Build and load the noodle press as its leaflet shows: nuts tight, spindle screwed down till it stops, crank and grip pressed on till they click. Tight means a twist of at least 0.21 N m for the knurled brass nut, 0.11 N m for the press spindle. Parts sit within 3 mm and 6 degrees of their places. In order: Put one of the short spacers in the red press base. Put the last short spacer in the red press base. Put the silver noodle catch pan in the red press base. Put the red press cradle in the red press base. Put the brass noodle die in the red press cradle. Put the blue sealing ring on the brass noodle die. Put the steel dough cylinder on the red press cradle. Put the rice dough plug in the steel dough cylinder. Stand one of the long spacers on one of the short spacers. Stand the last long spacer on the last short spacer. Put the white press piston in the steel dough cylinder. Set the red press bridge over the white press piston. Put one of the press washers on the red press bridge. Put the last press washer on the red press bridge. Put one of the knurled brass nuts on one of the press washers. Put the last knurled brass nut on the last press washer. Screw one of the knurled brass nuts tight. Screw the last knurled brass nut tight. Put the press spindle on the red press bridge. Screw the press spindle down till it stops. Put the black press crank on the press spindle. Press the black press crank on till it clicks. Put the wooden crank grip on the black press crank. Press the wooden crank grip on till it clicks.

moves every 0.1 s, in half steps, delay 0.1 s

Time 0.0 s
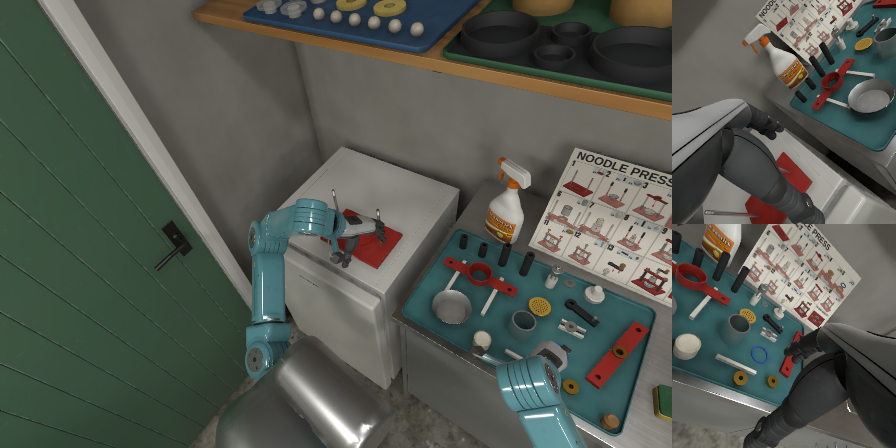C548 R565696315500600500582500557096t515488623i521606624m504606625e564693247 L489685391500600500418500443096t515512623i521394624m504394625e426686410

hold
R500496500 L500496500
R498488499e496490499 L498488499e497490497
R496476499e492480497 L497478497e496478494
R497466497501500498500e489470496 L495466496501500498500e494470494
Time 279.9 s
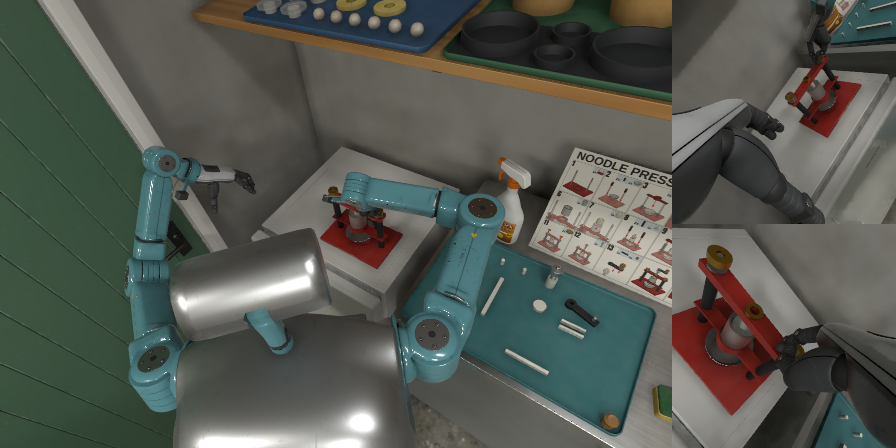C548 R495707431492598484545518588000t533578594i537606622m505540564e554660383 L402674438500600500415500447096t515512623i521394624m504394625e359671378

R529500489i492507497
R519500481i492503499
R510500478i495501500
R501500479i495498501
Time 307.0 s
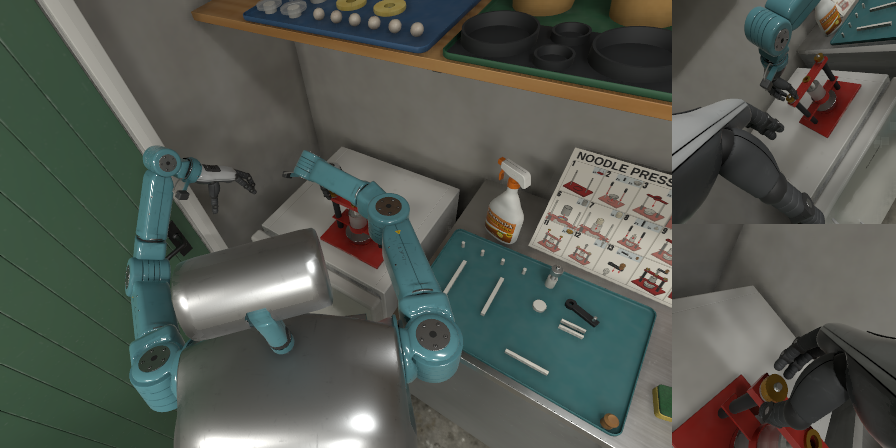C548 R467706470500600500544500590041t515518624i524575626m506575625e506659392 L402674438500600500415500447096t515512623i521394624m504394625e359671378

R526456479500496500500
R547468461500492500500
R569486445500490500500e627494495
R581504437497488501500
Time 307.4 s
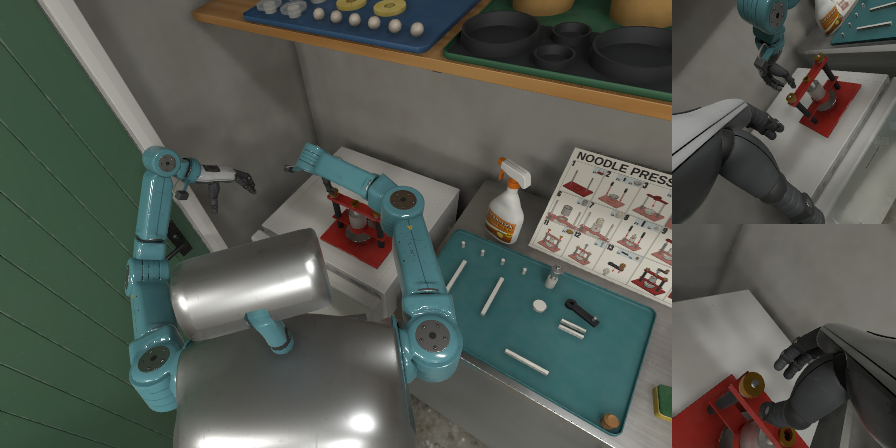C548 R474698464500600501540499592041t515519624i524575626m506575625e523656392 L402674438500600500415500447096t515512623i521394624m504394625e359671378

R584512434497488501500
R579512436498488499500
R572510442498490499500
R562512449496490499500
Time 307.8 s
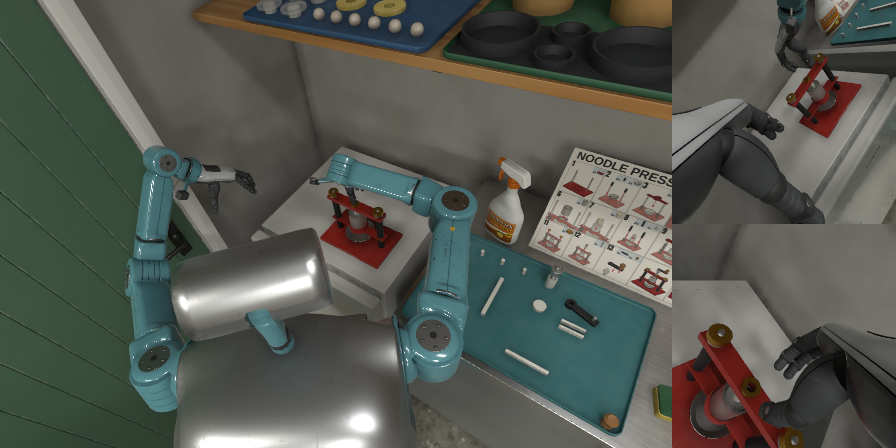C548 R490699451500600501532499595041t515519624i524575626m506575625e547658386 L403674438500600500415500447096t515512623i521394624m504394625e359671378

R547518461
R532524473498496499500e542506476
R518530485
R509530492500498500500
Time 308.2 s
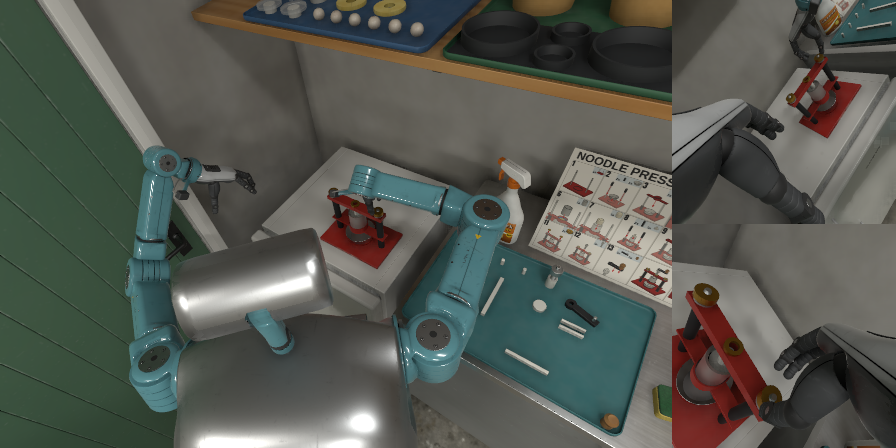C548 R499703444500600500528500596041t515519624i524575626m506575625e556660381 L403674438500600500415500447096t515512623i521394624m504394625e359671378

R505526498
R503518499
hold
hold
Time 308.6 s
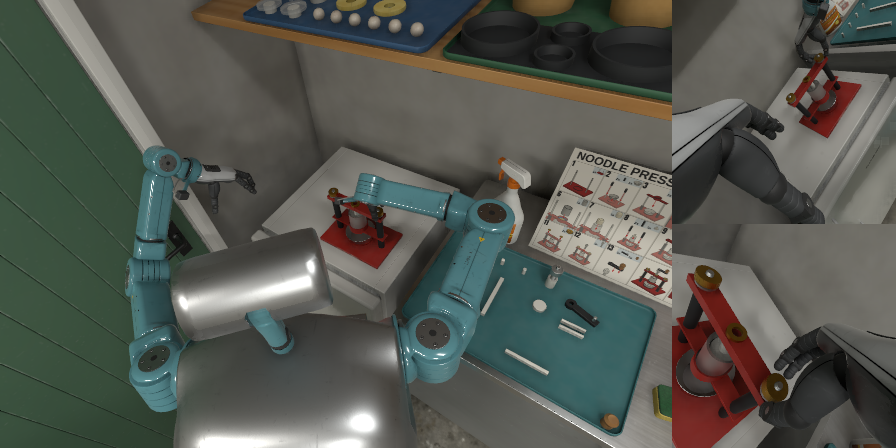C548 R500708443500600500528500596041t515519624i524575626m506575625e557662381 L403674438500600500415500447096t515512623i521394624m504394625e359671378

hold
Rt500504500i500496500m500496500
Rt500505500i500494500m500495500
Rt500505500m500495500
Rt500504500i500494500m500495500
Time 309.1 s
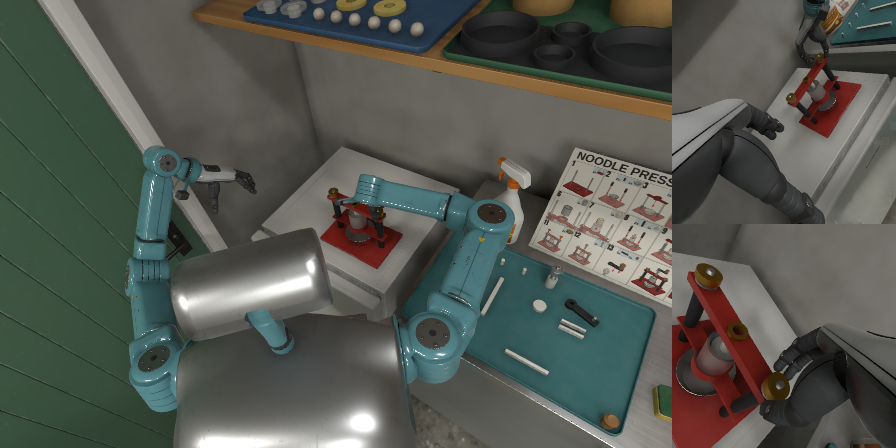C548 R500708443500600500528500596033t515522624i524571626m506571625e557662381 L402674438500600500415500447096t515512623i521394624m504394625e359671378

Rt500503500i500494500m500495500
Rt500503500i500494500m500495500
Rt500503501i499500500m500500499
Rt500507498i499495498m500496498
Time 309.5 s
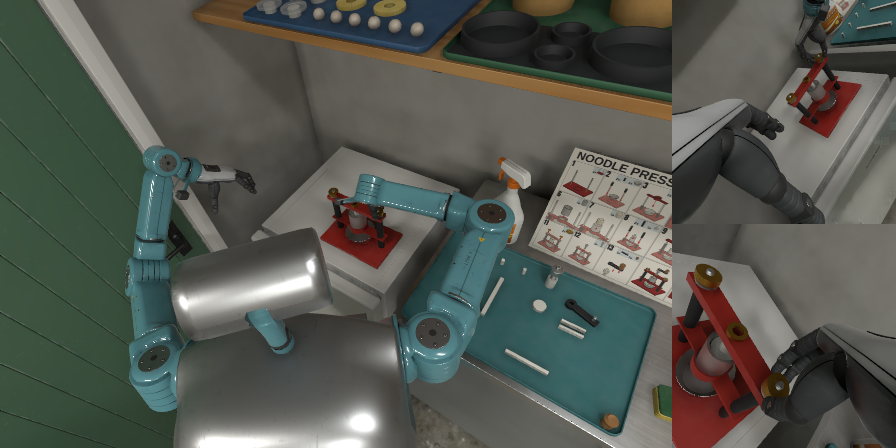C548 R500708443500600500528500596027t515525625i524567626m506567625e557662381 L402674438500600500415500447096t515512623i521394624m504394625e359671378

Rt502521494i498488496m500489496
Rt503532487i497481493m499483493
R500500500500506500500t504532487i497481494m499483493
R500500500500522500500t504533487i497480494m499482493
R500500500500540500500
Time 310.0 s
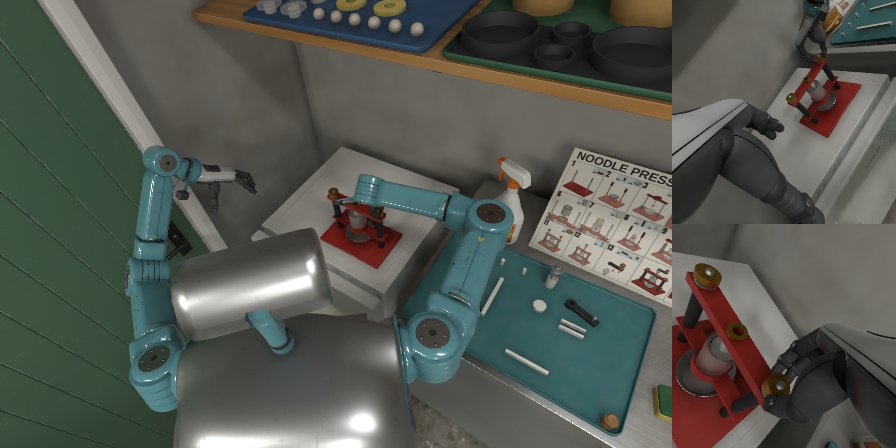C548 R500708443500600500534500594022t514528624i525565625m506566625e555662382 L402674438500600500415500447096t515512623i521394624m504394625e359671378

R500500500498548499500t505533486
R501500498498550499500t508533486i496482493m500482492e461496521
R501500496500550500500
R501500496500546500500
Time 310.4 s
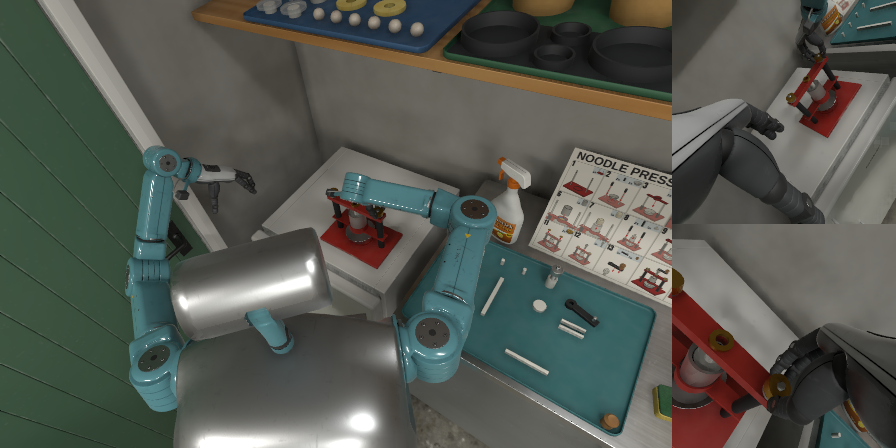C548 R500708443500600500563500577022t510528624i525563626m507567626e547662386 L402674438500600500415500447096t515512623i521394624m504394625e359671378

R501500496498534499500e473496512
R501500496498524499500t512533486m498481491
R501500496498518499500e485486506
R501500498500498500500e503500499
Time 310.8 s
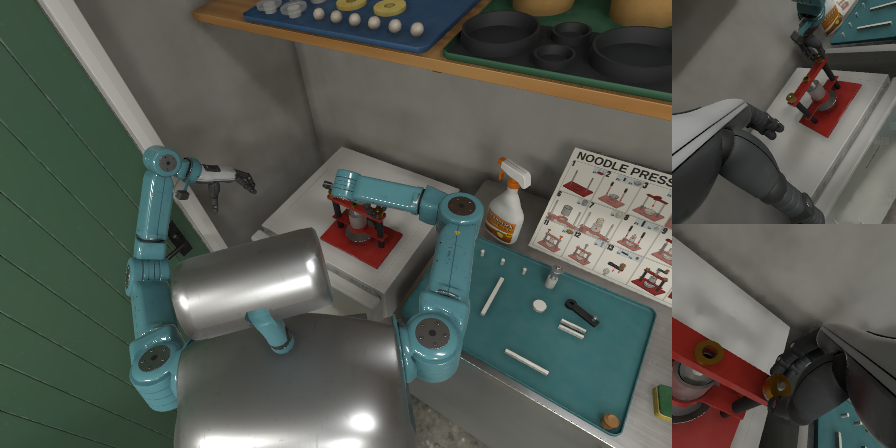C548 R500708443500600500577500564022t510528623i525563625m507567625e543661388 L402674438500600500415500447096t515512623i521394624m504394625e359671378

Rt514533486m499480491
hold
hold
hold
Rt512529488i496485494m498483493
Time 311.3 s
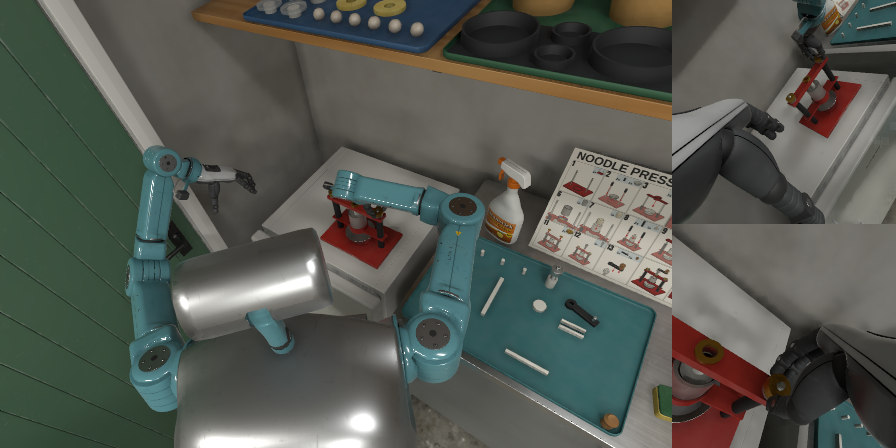C548 R500708443500600500574500568023t511527624i525564625m506567625e544662387 L402674438500600500415500447096t515512623i521394624m504394625e359671378

Rt505513497i498493498m499493498
Rt500499500i500501500m501500500
Rt500499500m501501500
Rt501499500i500501500m500501500
Rt501498500i500502500m500502500
Rt501496500i500504500m500504500
Rt503490500i500511499m500510499
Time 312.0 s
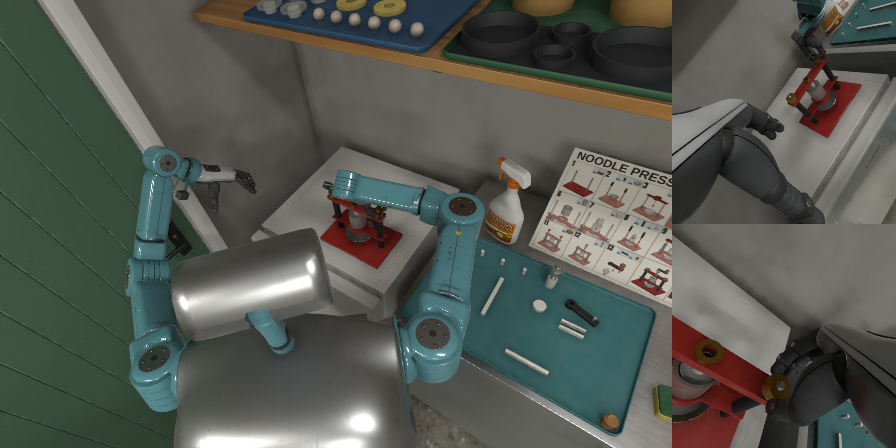C548 R500708443500600500574500567028t511525624i526567626m507570626e544662388 L402674438500600500415500447096t515512623i521394624m504394625e359671378

Rt503493500i498510499m499507499
Ri498506500m499503500
R500498500t502500500i499501500m499499500
R500492500
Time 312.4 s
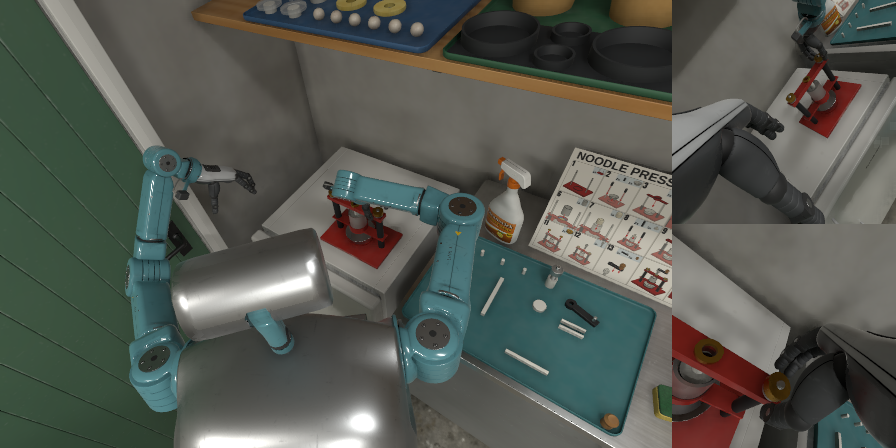C548 R500708443500600500574500567044t514517624i524577625m507577625e544662388 L402674438500600500415500447096t515512623i521394624m504394625e359671378

R500484500i500499500m500499500
R502470501e503478499
R505458498500498500500e508460496
R525456488500490500500e535460484
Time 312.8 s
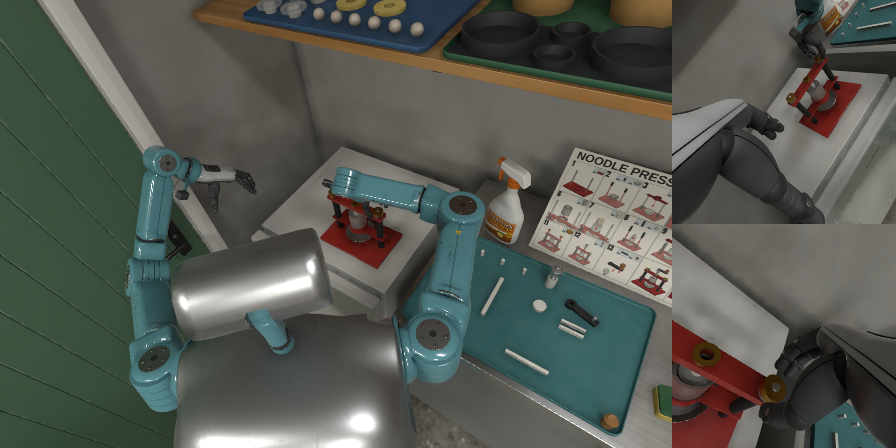C548 R500704443500600500574500567043t515518624i524576625m506576625e544657387 L402674438500600500415500447096t515512623i521394624m504394625e359671378

R553462476500480500500
R580480464500472500500
R593496456499468502500
R598506453497464501500
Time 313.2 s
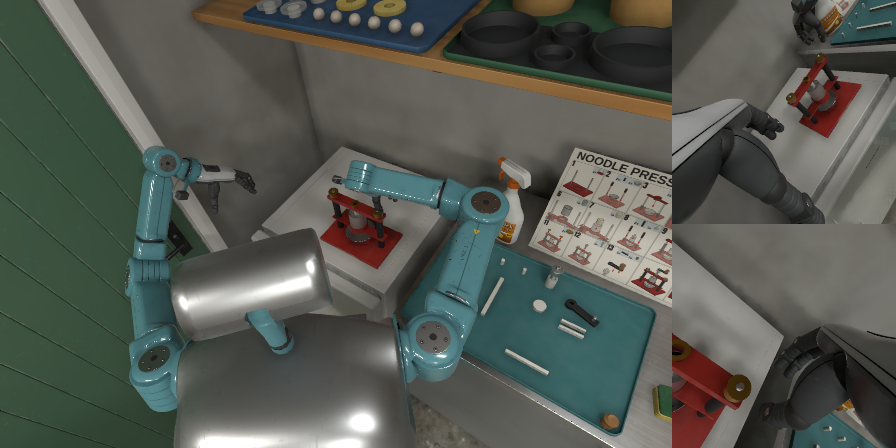C548 R512698437500600501563499578043t515518624i524576625m506576625e562655377 L402674438500600500415500447096t515512623i521394624m504394625e359671378

R598508453498464499500
R598508453500464500500
R598508453500464500500
R598508453500464500500
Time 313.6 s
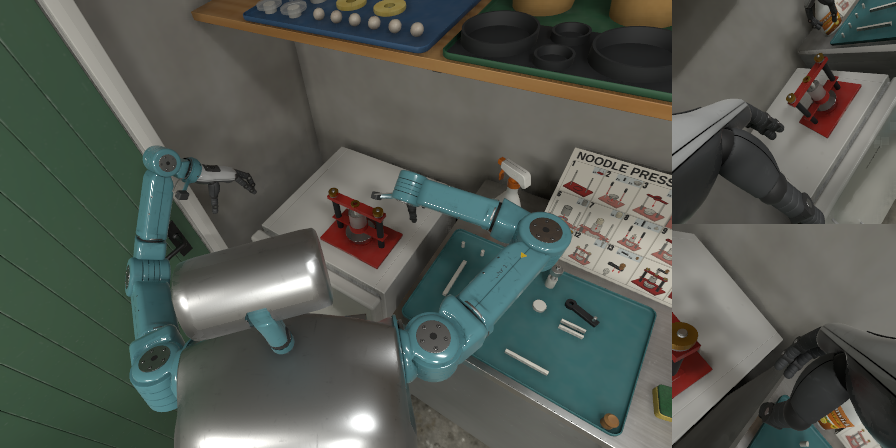C548 R533699428500600500540500592043t515518624i524576625m506576625e582657355 L402674438500600500415500447096t515512623i521394624m504394625e359672378

R598508453500464500500
R598508453500464500500
R601508452498464499500
R601506452498464499500
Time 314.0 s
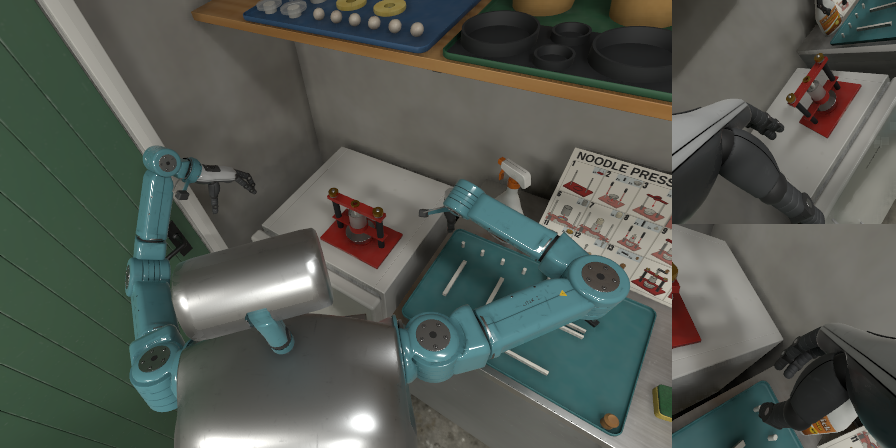C548 R553701418500600500515500599043t515518624i524576625m506576625e591658329 L402674438500600500415500447096t515512623i521394624m504394625e359672378

R600506454500462500500
R598508453500462500500
R598508453500464500500e499504441
R598508453500464500500
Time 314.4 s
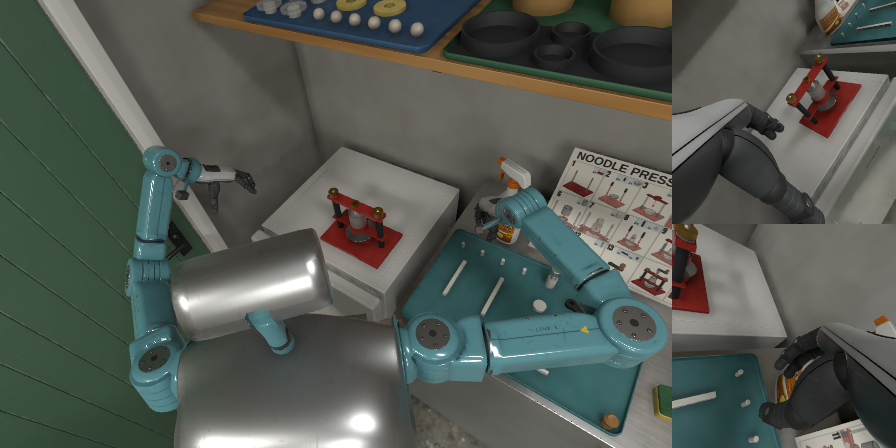C548 R574702408500600500489500599043t515518624i524576625m506576625e592658312 L402674438500600500415500447096t515512623i521394624m504394625e359671378

R600508454500462500500
R598508453498462499500
R598508455498462499500
R593508458501464498500
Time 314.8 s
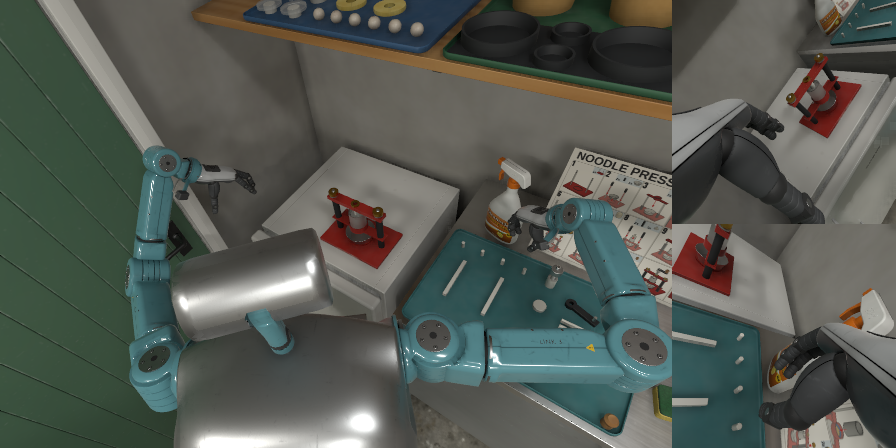C548 R595704398499600500463500593043t515518624i524576625m506576625e591659308 L402674438500600500415500447096t515512623i521394624m504394625e359671378

R584508459501468498500
R569512466501474498500
R553516476498480499500
R532520486498488499500
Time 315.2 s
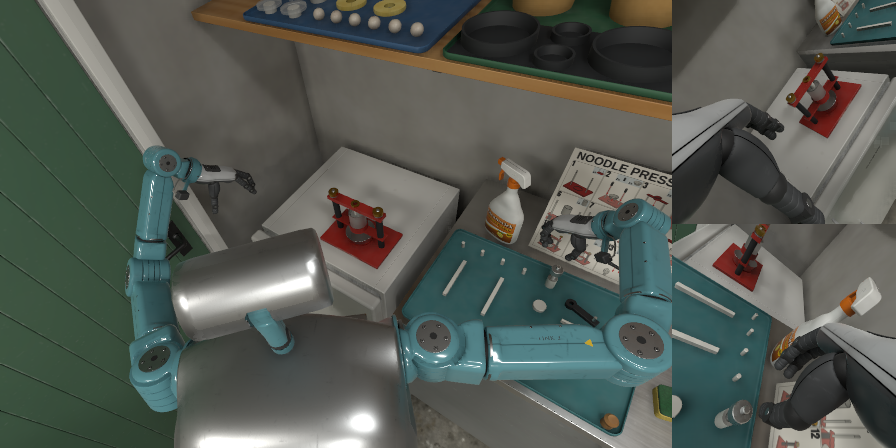C548 R611706390499600501444499583043t515518624i524576625m506576625e592659312 L403674438500600500415500447096t515512623i521394624m504394625e359671378

R515520493499494497500
R505512498
hold
hold
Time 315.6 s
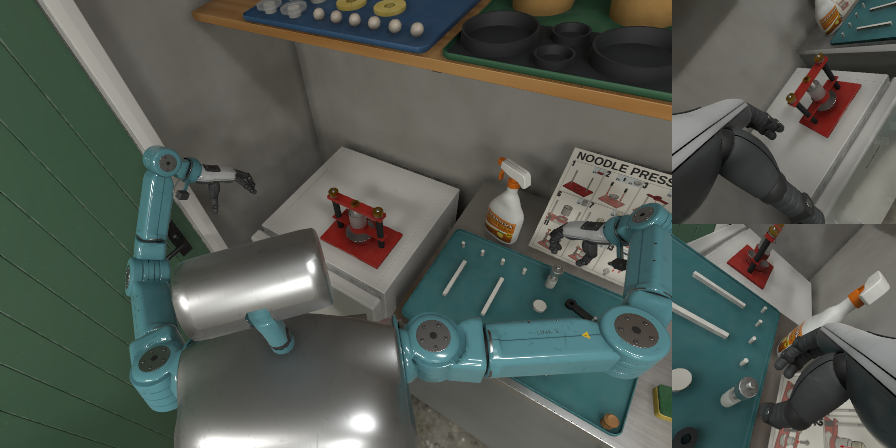C548 R615709389500600500441500581043t515518624i524576625m506576625e592659313 L402674438500600500415500447096t515512623i521394624m504394625e359671378

R496504499
R492510497
R485518493
R482524492500498500500
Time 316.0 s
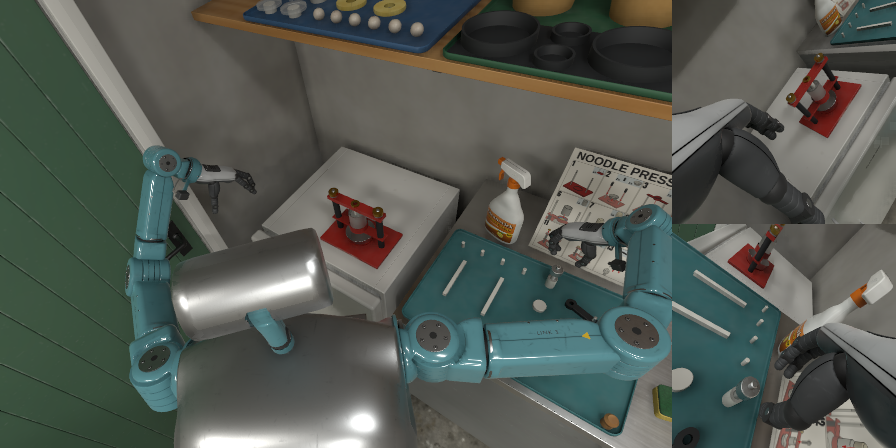C548 R613711388500600500441500581043t515518624i524576625m506576625e592659312 L402674438500600500415500447096t515512623i521394624m504394625e359671378

R484530490
R490534492
R495534496
R496532499
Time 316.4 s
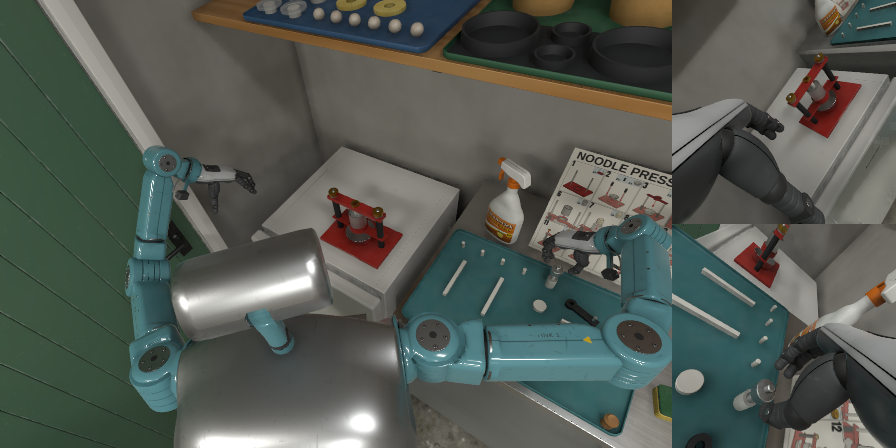C548 R611717386500600500440500580043t515518624i524576625m506576625e591659310 L402674438500600500415500447096t515512623i521394624m504394625e359671378

R497524501
R500516500
R500508500
hold
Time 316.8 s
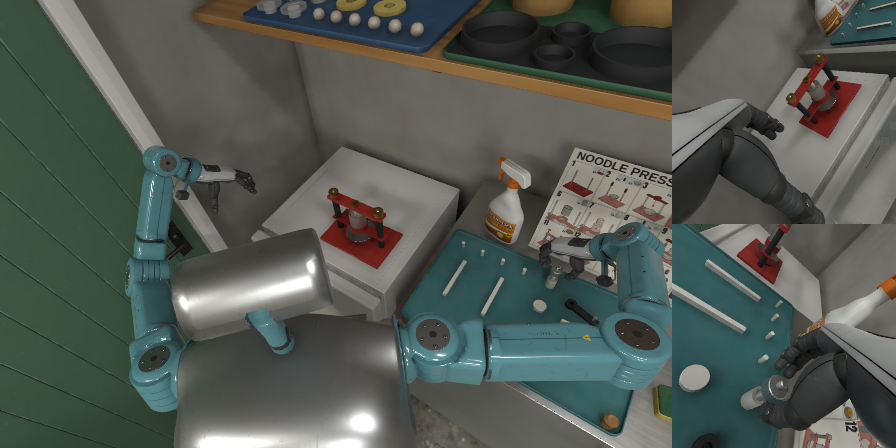C548 R610722386500600500440500580043t515518624i524576625m506576625e591660310 L402674438500600500415500447096t515512623i521394624m504394625e359671378

hold
hold
Rt500504500i500495500m500495500
hold
Ri500495500m500495500
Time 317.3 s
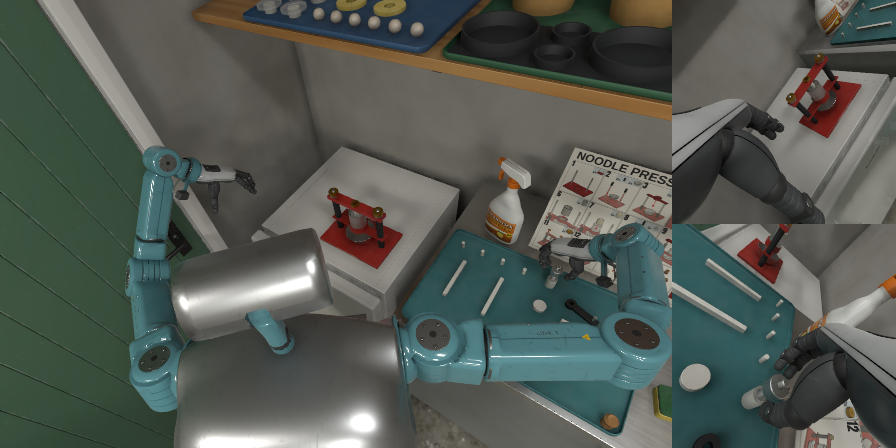C548 R610722386500600500440500580037t515520624i524572625m506572625e591660310 L402674438500600500415500447096t515512623i521394624m504394625e359671378

Rt500503500i500495500m500495500
Rt500503500i500495500m500495500
Ri500495500m500495500
Rt500503500i500495500m500495500
